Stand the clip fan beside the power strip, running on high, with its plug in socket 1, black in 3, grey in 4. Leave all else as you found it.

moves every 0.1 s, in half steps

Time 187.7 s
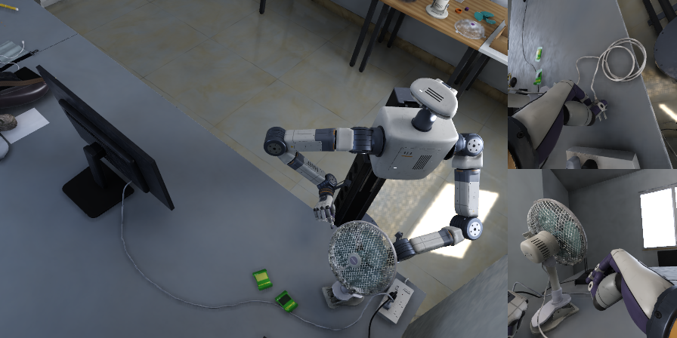C554 R616879459523538410442432456000t521545580i517548624m506543574r490540567l478539560e553835533 L667918424520594472592472473000t544450617i517449623m507455563r490457556l478458551e754865458

L501528492
L500518498
L498512500
L500508502
L500506500
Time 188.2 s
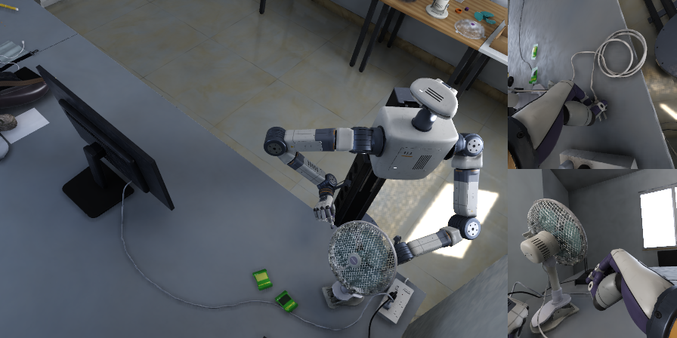C554 R616879459523538410442432456000t521545580i517548624m506543574r490540567l478539560e553835533 L667923423520594472592472473000t544450617i517450623m507455563r490457556l478458551e754866459

hold
hold
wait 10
L500502500t483485495i505522488
L500500500t480498501i501506496m500501504r500501502l500501501
Lt477522507i498483502r500501505l501502505
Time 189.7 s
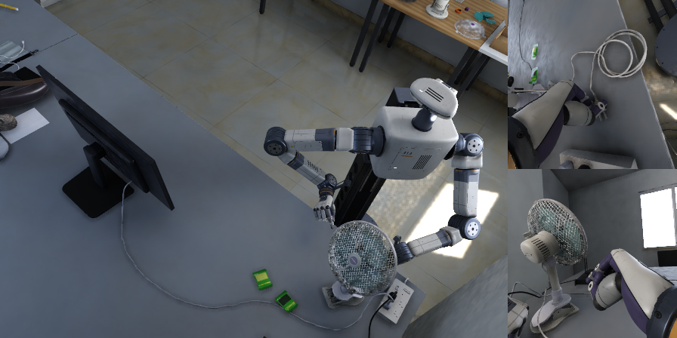C554 R616879459523538410442432456000t521545580i517548624m506543574r490540567l478539560e553835533 L667923423520594472592472473000t544449616i517452622m507456563r490457556l478458551e754866459

L500498500t476537509i498470503m500501509r500502505
Lt475538506i498469502m500500505
Lt479524500i499472501r500500502l500500502
Lt491507500i499474501m500500502r500500502l500500502
Lt498498500i500476500m500500504r500500502
